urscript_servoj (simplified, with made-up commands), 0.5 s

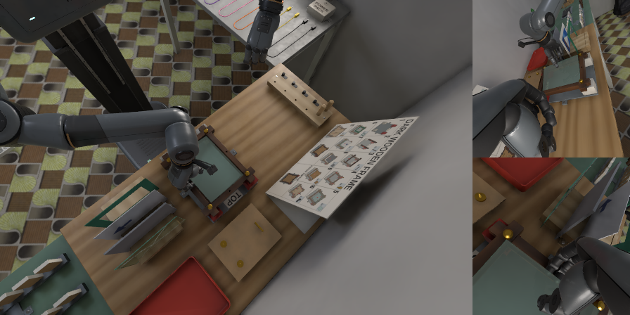R joints 62 21 -73 71 60 -89 151, 606 -13 90, 0 42 -91, 2 -91 -42, 30, tips 16 25 124, 26 72 125, 6 69 124, -13 40 66. L joints -2 85 -1 116 107 -60 -40, 478 347 246, -1 0 -100, -51 86 0, 0, tips 15 -42 106, 24 -51 108, 6 -44 69, -13 -41 62. Torso joints 760. Base. Camera 817 -63 805, -22 26 -94, 68 74 4
right: servoj([1.0788, 0.3667, -1.2664, 1.2408, 1.0464, -1.5554, 2.6318])
right: rq_move(176)
right: set_thumb([0.016, 0.025, 0.124])
right: set_index([0.026, 0.072, 0.125])
right: set_middle([0.006, 0.069, 0.124])
right: set_ring([-0.013, 0.040, 0.066])
left: servoj([-0.0344, 1.4807, -0.0139, 2.0175, 1.8749, -1.0533, -0.7015])
left: rq_move(255)
left: set_thumb([0.015, -0.042, 0.106])
left: set_index([0.024, -0.051, 0.108])
left: set_middle([0.006, -0.044, 0.069])
left: set_ring([-0.013, -0.041, 0.062])
set_torso([0.760])
set_base([0.000, 0.000, 0.0000])

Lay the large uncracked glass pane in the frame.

right: servoj([1.0692, 0.3930, -1.2606, 1.2660, 1.0437, -1.5589, 2.6284])
right: rq_move(182)
right: set_thumb([0.017, 0.025, 0.124])
right: set_index([0.026, 0.068, 0.125])
left: set_thumb([0.016, -0.042, 0.106])
left: set_index([0.024, -0.049, 0.107])
set_base([0.000, 0.000, -0.0001])
